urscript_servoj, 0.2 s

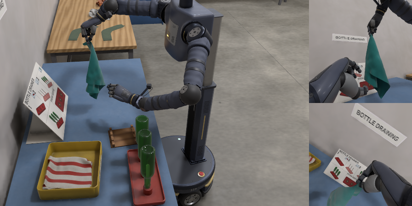R joints 88 29 -69 109 48 -96 79, 573 -60 451, 19 12 -98, 98 -13 17, 0, tips 5 44 123, 18 45 123, 6 45 63, -10 43 56, -22 42 51. L joints 54 55 -103 106 80 42 8, 489 85 220, 36 -82 -44, -66 10 -75, 28, tips 15 -17 124, 15 -77 125, 6 -44 74, -10 -40 66, -21 -39 59. Torso joints 820. Base. Camera 781 1496 1163, -29 -76 -58, -94 34 2
servoj([1.5344, 0.5084, -1.2055, 1.9098, 0.8440, -1.6682, 1.3863]) # right
rq_move(255) # right
set_thumb([0.005, 0.044, 0.123]) # right
set_index([0.018, 0.045, 0.123]) # right
set_middle([0.006, 0.045, 0.063]) # right
set_ring([-0.010, 0.043, 0.056]) # right
set_little([-0.022, 0.042, 0.051]) # right
servoj([0.9359, 0.9679, -1.7904, 1.8422, 1.3957, 0.7269, 0.1477]) # left
rq_move(180) # left
set_thumb([0.015, -0.017, 0.124]) # left
set_index([0.015, -0.077, 0.125]) # left
set_middle([0.006, -0.044, 0.074]) # left
set_ring([-0.010, -0.040, 0.066]) # left
set_little([-0.021, -0.039, 0.059]) # left
set_torso([0.820])
set_base([0.000, 0.000, 0.0000])

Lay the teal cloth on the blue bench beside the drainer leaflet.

servoj([1.5837, 0.4310, -1.2256, 1.8183, 0.8401, -1.6996, 1.4173]) # right
set_thumb([0.015, 0.055, 0.120]) # right
set_index([0.019, 0.036, 0.119]) # right
servoj([0.8307, 0.8714, -1.7671, 1.7745, 1.4884, 0.9136, 0.1851]) # left
rq_move(181) # left
set_middle([0.006, -0.044, 0.075]) # left
set_base([0.000, 0.000, 0.0001])
